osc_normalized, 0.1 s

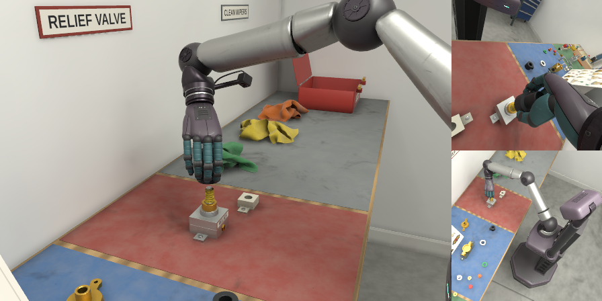R 599 -46 138, 0 0 -100, -63 77 0, 41, tips 15 19 124, 21 74 125, 4 75 125, -13 68 122, -28 70 109. Camera 201 579 461, 47 -81 -35, -86 -50 0

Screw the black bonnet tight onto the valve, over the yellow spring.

[0.000, -0.005, -0.049, 0.000, 0.000, 0.000, 0.45, 0.000, 0.000, 0.000, 0.000, 0.000, 0.000, 0.000, 0.000, 0.000, 0.000, 0.000, 0.000, 0.000, 0.000, 0.000]
